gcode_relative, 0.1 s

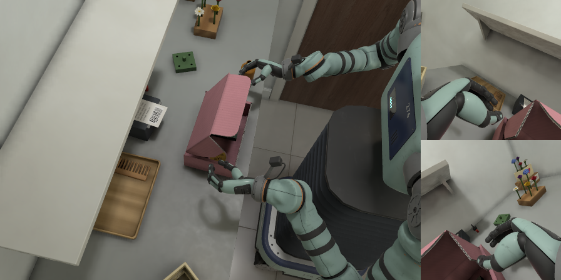R 437 -178 143, 67 69 -27, 66 -72 -21, 27, tips 13 20 104, 17 59 106, 3 60 105. L 461 127 162, 62 -70 -35, -73 -68 6, 12, tips 13 -28 104, 18 -53 105, 3 -51 106. Base. Camera 443 496 982, 5 -47 -88, -98 -21 5

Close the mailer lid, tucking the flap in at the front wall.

T1 G91 G1 X20.7 Y-3.2 Z11.8 A-1.9 B2.2 C1.6 S18.0
T1 M100 (thumb) 0.0 1.1 0.0
T1 M100 (index) 0.0 -1.6 0.0
T1 M100 (middle) 0.0 -1.3 0.0
T2 G91 G1 X7.9 Y-11.3 Z18.5 A5.8 B0.3 C-3.5 S3.3
T2 M100 (index) 0.0 1.0 0.0
T2 M100 (middle) 0.0 1.6 0.0
